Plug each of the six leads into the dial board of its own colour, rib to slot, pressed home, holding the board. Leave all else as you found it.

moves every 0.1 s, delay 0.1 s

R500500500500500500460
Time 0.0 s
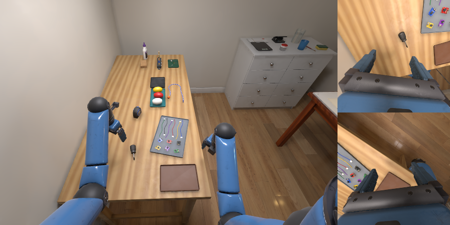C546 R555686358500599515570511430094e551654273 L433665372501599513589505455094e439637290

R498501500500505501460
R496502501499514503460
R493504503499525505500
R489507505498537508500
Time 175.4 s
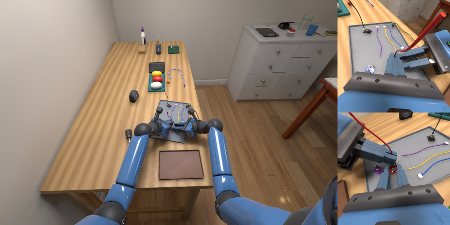C546 R507672391424551540547501588020e550650287 L504667395553552567577502437001e454644278

hold
hold
L500500500499494501500
L500501500498489501500
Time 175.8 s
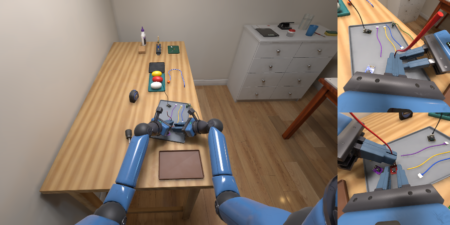C546 R507672391424551540547501588020e550649287 L504667395552553567578502438001e454644278

L501501500498489501500
L501501500499491501500
L500501500500495501500
hold
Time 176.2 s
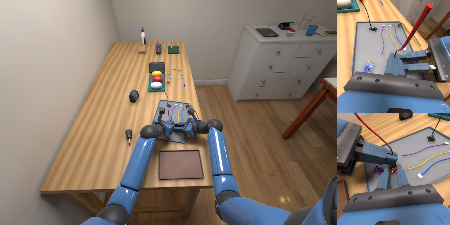C546 R507672391424551540547501588020e550649288 L504667395541555573587502450001e457645276

hold
hold
hold
hold
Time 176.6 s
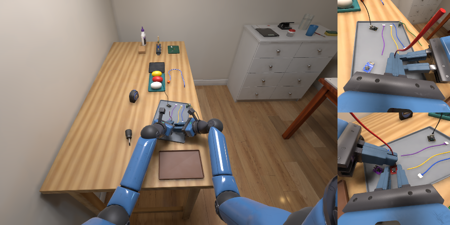C546 R507672391424551540547501588020e550649288 L504667395540555573587503450001e457645276

hold
hold
hold
hold
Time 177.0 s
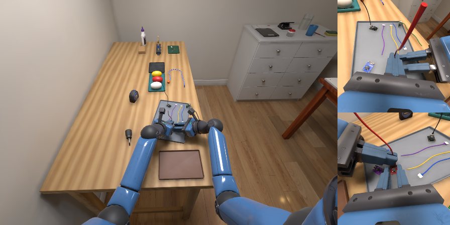C546 R507672391424551540547501588020e550649288 L504667395540555573587503450001e457645276

L500500500500498500500
L500501500500496500500
L500502500500497500500
hold
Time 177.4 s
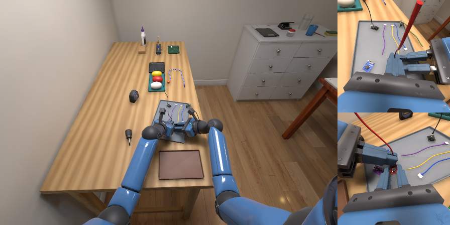C546 R507672391424551540547501588020e550649288 L504668395538555575588502453001e457645276

L500501499
L500502499
L500502500500501500500
hold
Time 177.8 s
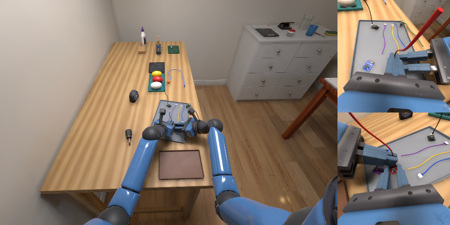C546 R507672391424551540547500588020e550649288 L504668395538555575588503453001e457645275

L500501500500501500500
hold
hold
hold
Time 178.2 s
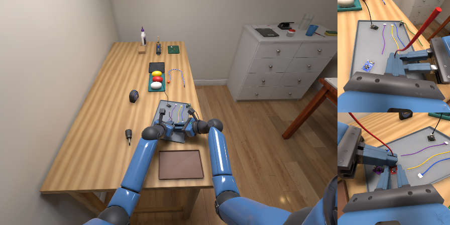C546 R507672391424551540547500588020e550649288 L504668395539555574588503452001e457645275

hold
L500501501
L500501502
hold
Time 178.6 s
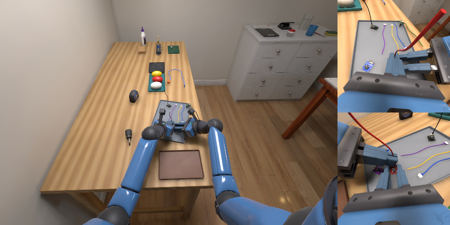C546 R507672391424551540547500588020e550649288 L504668395539555574588503452001e457645276

hold
hold
L500502500
L500503500
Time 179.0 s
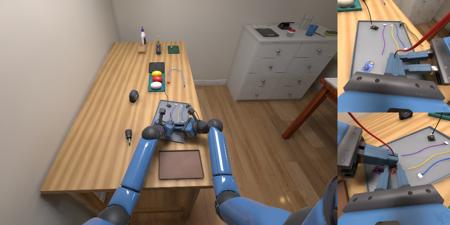C546 R507672391424551540547500588020e550649288 L504668395539554574588503452001e457645276

L500504500
L500505499
L500505499
hold
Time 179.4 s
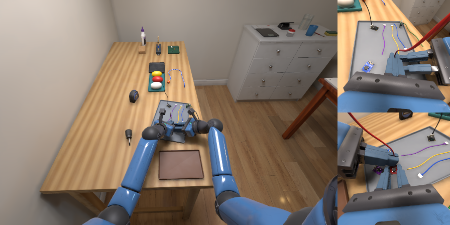C546 R507672391424551540547500588020e550649288 L504668396539554575588503452001e457645276

hold
L500505498498503501500
L500505498498506501500
L500506498499509500500
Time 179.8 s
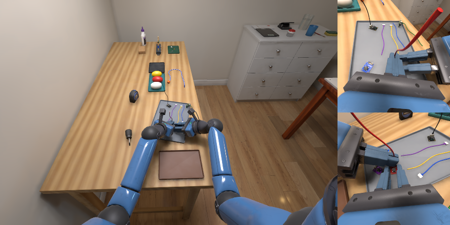C546 R507672391424551540547500588020e550650288 L504669395541554573586503450001e457645276

L500506498499510500500
L499506498499507500500
L499506499
hold
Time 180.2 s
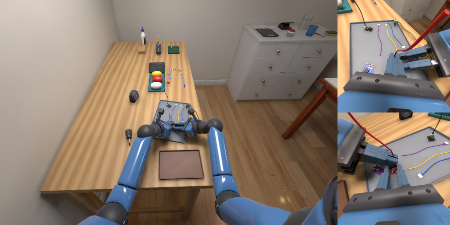C546 R507672391424551540547500588020e550650288 L504669395549553569580503441001e455644278

hold
L500507499498505501500
L501508499498510501500
L500509499499512501500
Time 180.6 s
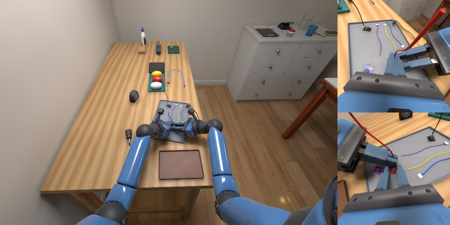C546 R507672391424551540547500588020e550650288 L504669395552554566577503437001e455644278

L500510499499511501500
L500512499498509501500
L500513499498506501500
L501512499
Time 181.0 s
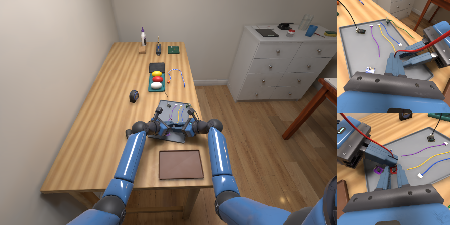C546 R507672391424551541547500588020e550650288 L504669395561553558567503426001e453642282

hold
hold
hold
L501509499497503501500
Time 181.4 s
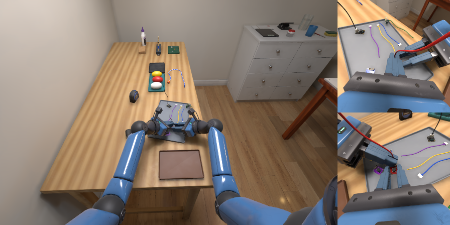C545 R507672391424551541547500588020e550650288 L504669395562553558567503425001e453642283

L501507499497507501500
L502504500498509501500
L502502501499510501500
L502502501499509501500
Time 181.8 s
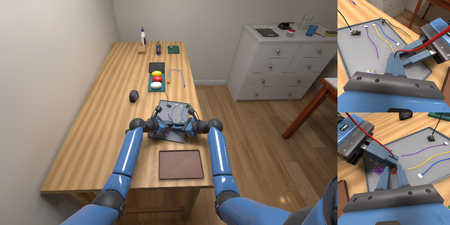C546 R507672391424551540547500588020e550650288 L505669395567554550559502419001e453640286

L501503500499506501500
L501506500
L501508500
L501511499
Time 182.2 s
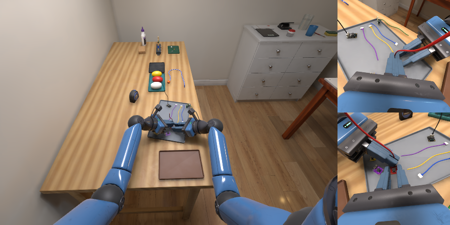C546 R507672391424551540547500588020e550650288 L505669395571554546553503415001e452637289

L500514499499501501500
hold
L501514499
hold
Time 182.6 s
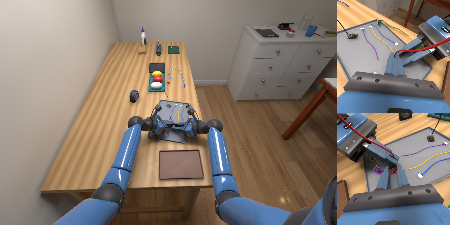C545 R507672392424551541548500588020e550650288 L505669396571553546552503415001e452637290

hold
hold
L501510499
L501506498
L501503499
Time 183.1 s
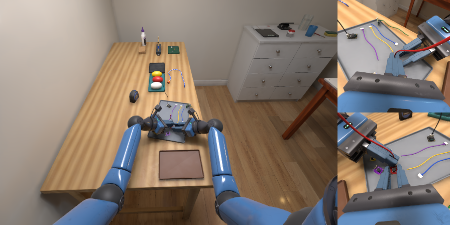C545 R507672392424551541547500588020e550650288 L505669395571554546552503415001e452637290

L500501499499500501515
hold
hold
hold
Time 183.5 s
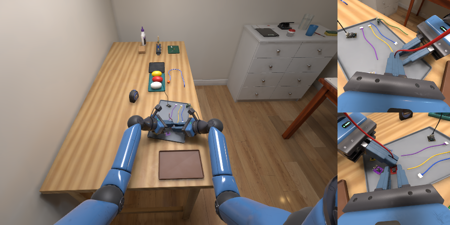C546 R507672391424551540547501588020e550649288 L505669394571555545552503415001e452637289

hold
L501500499
L501499499
L500497499
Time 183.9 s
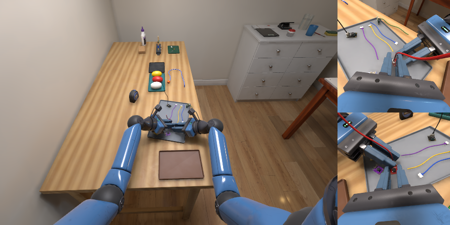C546 R507672391424551540547501588020e550650287 L504669394570555545552503415016e452637289

L499495498
L500496498
hold
hold
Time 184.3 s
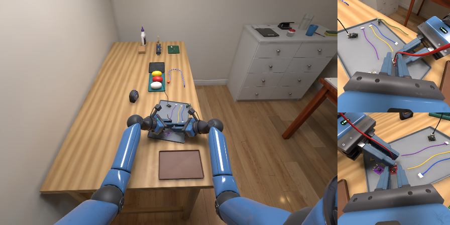C546 R507672391424551540547501589020e550650287 L504668394570555545552503415016e452637288

L501498499500500499494
hold
hold
hold
L500499500500501500500
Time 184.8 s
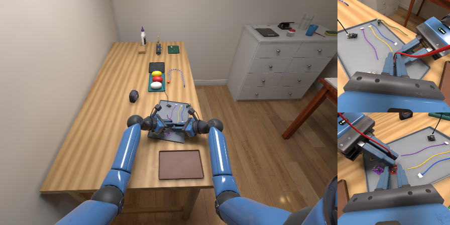C546 R507672391424551540547501588020e550649288 L504668394571555545552503415009e452638288

R500499500500499500500 L500498500499503500500
R500498500500496500500 L500496499499505499500
R500499501500491500500 L499496499500507499500
R500500501500487500500 L499497498500508498500
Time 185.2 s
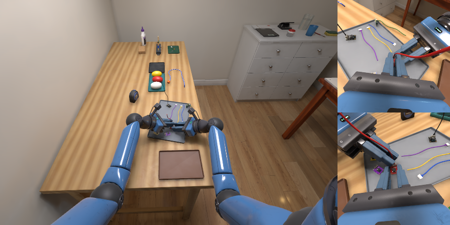C546 R507672391422551536543500590020e551649289 L504667394573555541548502412009e451636290

R500500501500484500500 L500497498500508498500
R500499501500483499500 L500499498500507498500
R500499501500483499500 L500499498500507498500
R499500500500483500500 L499500498500507498503
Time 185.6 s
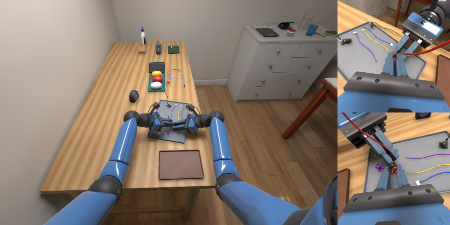C546 R507672391416552517520500598020e552643300 L504666393579552532537501407009e450633294

R499500501500483500500 L499500498501507498500
R499500501500483500500 L499501498501507498505
R499500501500485500500 L499501499500508498500
R499500501500488499500 L499501499500508499500
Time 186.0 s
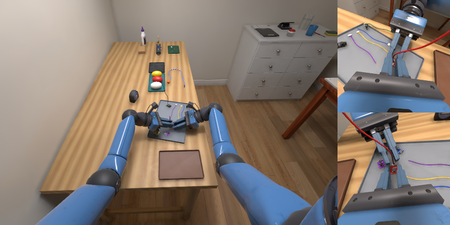C546 R506672392414551495494500600020e553632314 L504667392584549523527500404014e449629298

R499500500500491499500 L499502499501506499500
R500500499500495500500 L500502499501505499500
R500500499500498500500
hold
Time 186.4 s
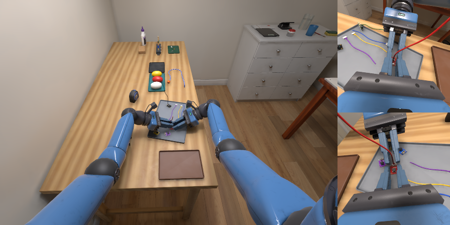C546 R506672392415551485483500598020e553623323 L504667392586548516518501402014e448622304

L500500499
hold
hold
L498500500500500500494
L497501501
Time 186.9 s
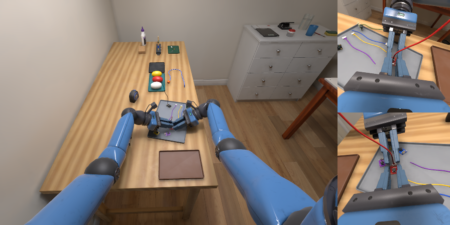C546 R506672392416551485482500598020e553623323 L504668392586548516518501402014e448622304

L498502501
L499502500
L499503500
L499504500
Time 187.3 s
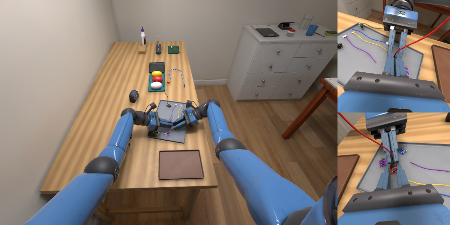C546 R506672392415551485482500598020e553623323 L503669392586548516518501402007e448621305

L500504499
L500506499
L500509499
L500511498
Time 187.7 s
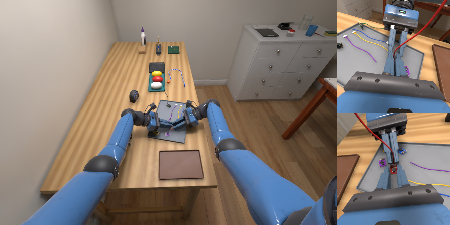C546 R506672392416552485483500598020e553623324 L503669393587547516518501402007e448620306

hold
L500510498
hold
hold
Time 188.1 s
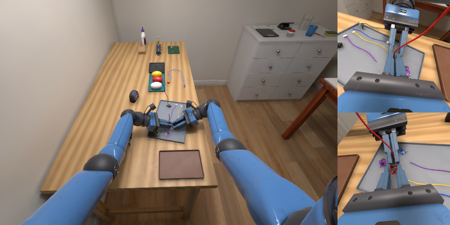C546 R506672392416552485483500599020e553623324 L502670393587546517518502402007e448620307

hold
hold
hold
hold
L501506498
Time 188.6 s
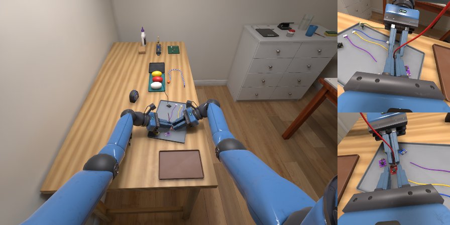C546 R506672392416551485483500599020e553623324 L502670393587546517518502402007e448619307

L501503498498500502515
L501500499
L501498500
L499496500
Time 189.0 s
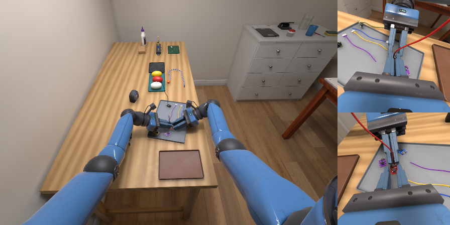C546 R506672392415551485482500598020e553623323 L502669392587548516518500402007e448621306

L496494499
L490492497
R500499500 L485490497
R500496502500501500500 L485491497
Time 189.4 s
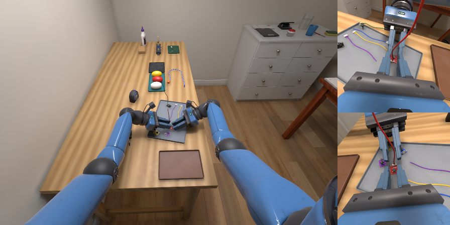C546 R506672392415551485482500598020e553623323 L500667392586548516518500402022e447623304

R498492506500504500500 L488493497
R494488517500512499500 L493496498
R489486529500521499500
R485489542500530500500
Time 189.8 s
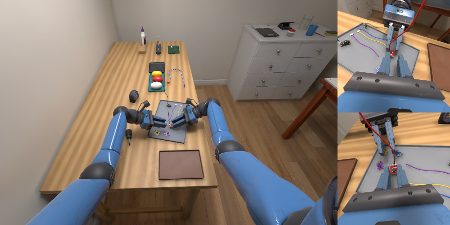C546 R505669396415552492491501600020e552625321 L495664391586548516518500402022e444625302

R483495550500535500500
R483501551501536500500
R485507548501535500500
R489512536501527501500
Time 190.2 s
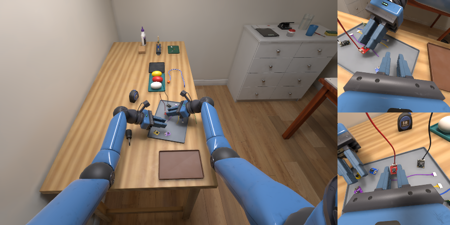C546 R498667416421553532538501592020e547629317 L495664391586548516518500402022e444625302

R494514522502517500500
R497511510501508500500
R500507503500503500500
hold
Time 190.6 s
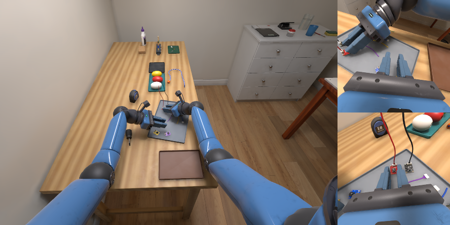C546 R495672427433551553562501578020e543629317 L495664391586548516518500402022e444625302

R500501499
hold
hold
R500501500500500500510
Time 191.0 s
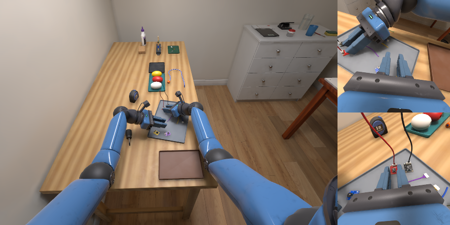C546 R495672427433551554563500578020e543629317 L495664391586548516518500402022e444625302

R500501500500500500509
hold
hold
hold
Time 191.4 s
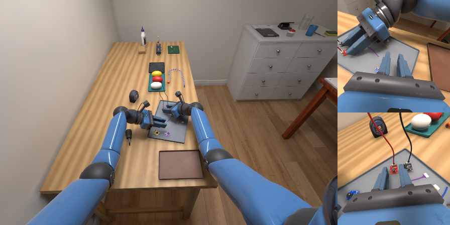C546 R495672427433551554563500577029e543629317 L495664391586548516518500402022e444625302

R500498499
R502495498
R506490495501499498500
R510486491503497496492
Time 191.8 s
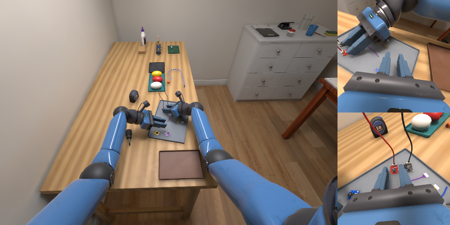C546 R495672427433551554563500578029e543630316 L495664391586548516518500402022e444625302

R510487492509492488500
R507490495516486478500
R503494498521481470500
R502499500524477466500
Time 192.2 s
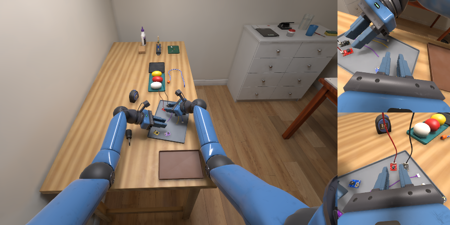C546 R499666424437557554551478583027e544634313 L495664391586548516518500402022e444625302

R501500501524474464500
R503500502523473464500
R504501502521472464500
R505502502520471464500
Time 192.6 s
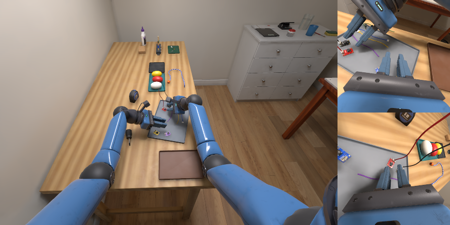C546 R500666424451568555494435575021e541633313 L495664391586548516518500402022e444625302

R506502502519470464500
R506502502517469463500
R507502503516469463500
R509502504515468464500
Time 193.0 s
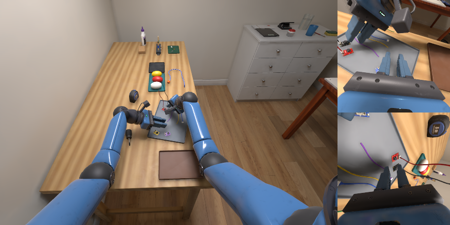C546 R502667425466576556429440537021e538631314 L495664391586548516518500402022e444625302

R509502505513467463500
R509501505511467462500
R509500506510467463500
R509499507509467463500
